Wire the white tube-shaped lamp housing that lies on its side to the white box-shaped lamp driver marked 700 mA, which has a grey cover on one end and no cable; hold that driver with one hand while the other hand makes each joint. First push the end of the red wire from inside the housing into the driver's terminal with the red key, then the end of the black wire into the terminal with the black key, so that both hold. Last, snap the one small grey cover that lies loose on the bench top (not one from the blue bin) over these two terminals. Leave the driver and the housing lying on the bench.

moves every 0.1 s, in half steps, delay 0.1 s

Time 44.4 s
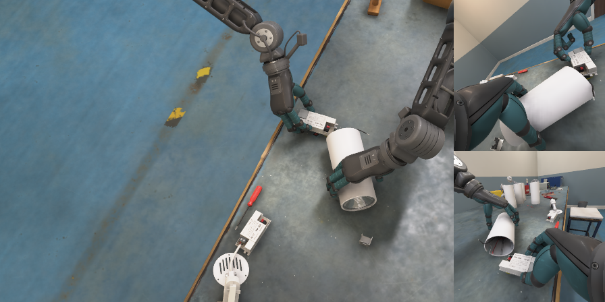C561 R528832454559579481468501405034t514522624i523571626m506571625r490543556e441763540 L554830409497600500599503511094t515508624i521399626m504399625r487398621e610746484

L507502502495500542500
L508504499496500539500
L507504502496500537500
L507504502494500534500
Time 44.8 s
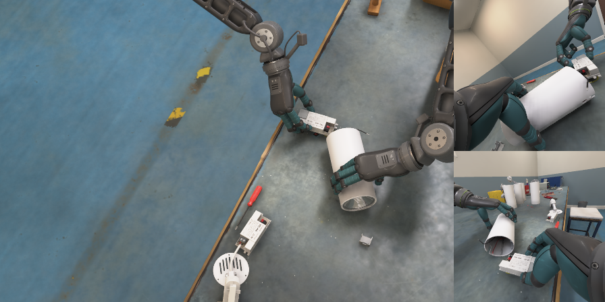C561 R528832454559579481468501405034t514522624i523571626m506571625r490543556e441763540 L555830410466594496593534511093t515508624i521399626m504399625r487398621e608754488

L504504501495500529500
L503504501498500518500
hold
hold
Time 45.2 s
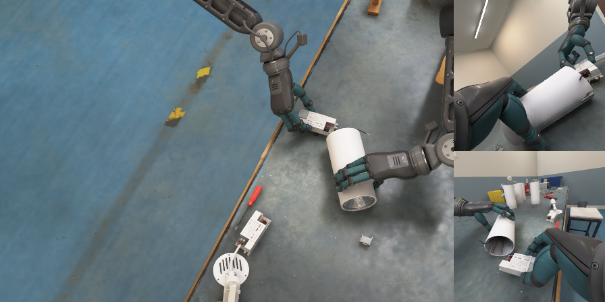C561 R528832454559579481468501405034t514522624i523571626m506571625r490543556e441763540 L555830410451587494586549510093t515508624i521399626m504399625r487398621e604757488

hold
L494500500t500489500i500511500m500512500r500513500
L487500500
L487500500t500490500i500510500m500512500r500512500
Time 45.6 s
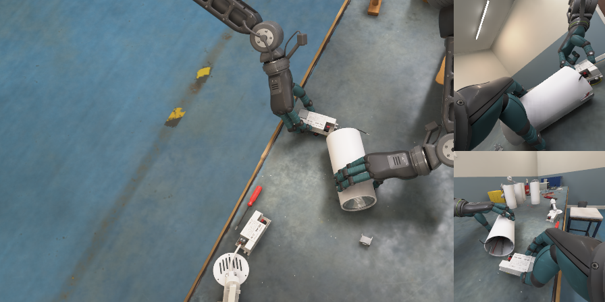C561 R528832454559579481468501405034t514522624i523571626m506571625r490543556e441763540 L554830410451587494586550510082t515502625i521404626m504404626r487404622e604758488

Lt500498500i500495500m501500500r500501500
Lt500488502i500503501m500501500r500502500
Lt501473500i499512500m500505499r500503500
L500500500501500502500t502462497i499522500m500511499r501505500
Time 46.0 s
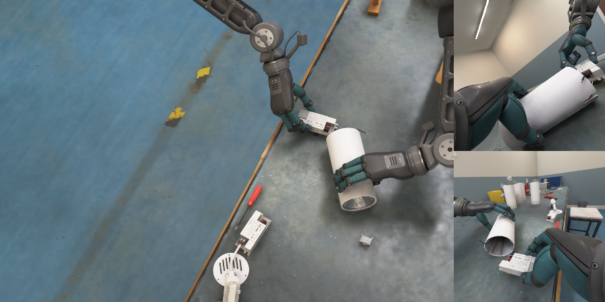C561 R528832454559579481468501405034t514522624i523571626m506571625r490543556e441763540 L553830410451587494586549510076t515499625i521407626m504407625r487408621e604758488

Li499518500r501506500
Lt502464496i500518500m500512499r501507500
hold
Li500519500
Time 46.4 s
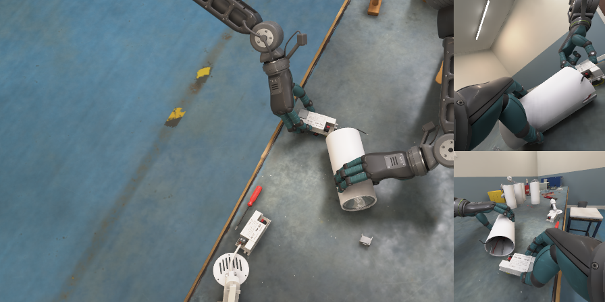C561 R528832454559579481468501405034t514522624i523571626m506571625r490543556e441763540 L553830410451587494586550510073t515497625i521409626m504408625r487409621e603758488

hold
hold
hold
L498498501501500491500e522488501
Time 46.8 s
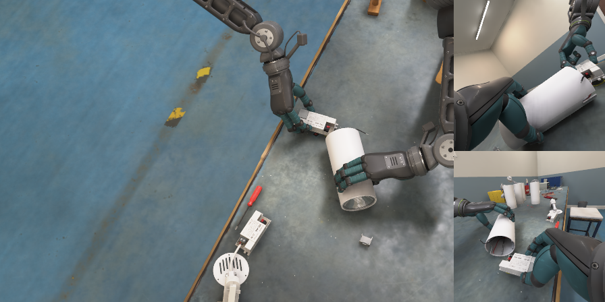C561 R528832454559579481468501405034t514522624i523571626m506571625r490543556e441763540 L553830410451587494586550510073t516497625i521409626m504408625r487409621e603758488

L496496499502500480500
L494494500504500469500
L493494498504498463500
L495492497506498460500
